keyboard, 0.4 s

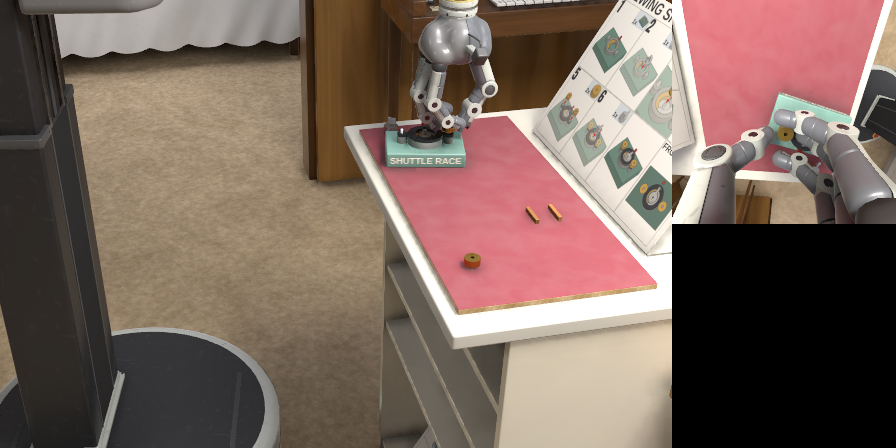R 186 636 1413, 0 100 0, -97 0 -24, 28, tips 0 -25 176, 30 -4 167, 0 27 178, -30 -4 167. Base. Camera 717, 0 51 86, 100 1 0

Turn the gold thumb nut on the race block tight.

> a2 w2 q42 x1
